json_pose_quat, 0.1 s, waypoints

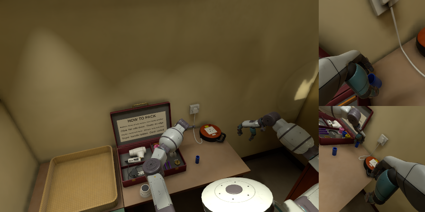R 709 -520 226, 1 0 -100, 90 44 1, 58, tips 22 19 153, 30 97 155, 5 97 155. L 1012 -110 67, 1 0 -100, -100 1 -1, 57, tips 21 -19 153, 30 -96 155, 6 -96 155. Base. Camera -149 355 1249, 80 -21 -57, -27 -96 -3
{"right": {"position": [0.709, -0.520, 0.226], "rotation": [0.005, 0.531, 0.847, 0.003], "gripper": 0.058, "thumb": [0.022, 0.019, 0.153], "index": [0.030, 0.097, 0.155], "middle": [0.005, 0.097, 0.155]}, "left": {"position": [1.012, -0.110, 0.067], "rotation": [0.003, -0.705, 0.709, -0.001], "gripper": 0.057, "thumb": [0.021, -0.019, 0.153], "index": [0.030, -0.096, 0.155], "middle": [0.006, -0.096, 0.155]}, "base": [0.000, 0.000, 0.000]}

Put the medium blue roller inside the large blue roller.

{"right": {"rotation": [0.003, 0.529, 0.848, -0.001], "gripper": 0.057}, "left": {"position": [1.013, -0.109, 0.066], "rotation": [0.006, -0.705, 0.709, -0.001], "gripper": 0.046, "thumb": [0.021, -0.025, 0.153], "index": [0.030, -0.091, 0.155], "middle": [0.006, -0.092, 0.155]}, "base": [0.000, -0.001, 0.000]}
